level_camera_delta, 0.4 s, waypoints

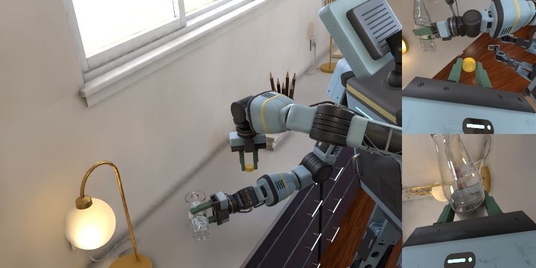R -124 971 1194, -93 5 -36, 1 99 10, 59. L 78 773 1194, 0 100 0, 100 0 4, 30. Camera 1079, -5 47 88, 99 11 0

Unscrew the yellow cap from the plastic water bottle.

R500497500498500499494 L500500500500500500486
